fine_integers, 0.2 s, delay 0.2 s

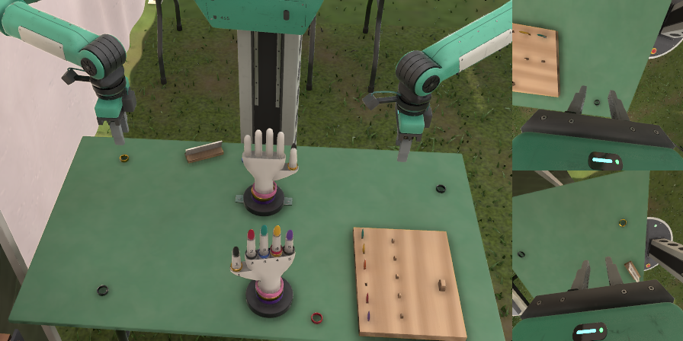R 434 -259 178, -1 1 -100, -100 -8 1, 31. L 355 367 148, 0 0 -100, -100 -7 0, 42. Base. Camera 1388 207 1094, -69 -12 -71, -16 99 -1
43400,-25873,17844,-23089,21257,225,3067,35454,36651,14771,-22959,21432,-21,4241,0,0,0

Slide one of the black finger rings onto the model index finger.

43406,-25886,17834,-23091,21255,233,3067,33367,45028,9194,-22919,21393,98,4241,8,-15,2
